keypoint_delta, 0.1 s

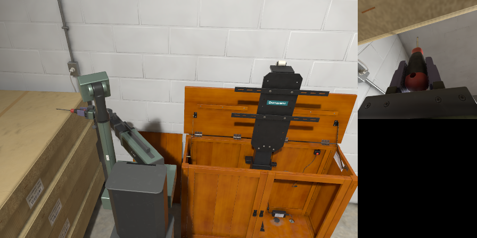R -653 955 1530, -99 -6 11, -11 -10 -99, 33. Base. Camera 2097, 0 55 83, 100 0 0

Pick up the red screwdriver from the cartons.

R559499512499502495500495516
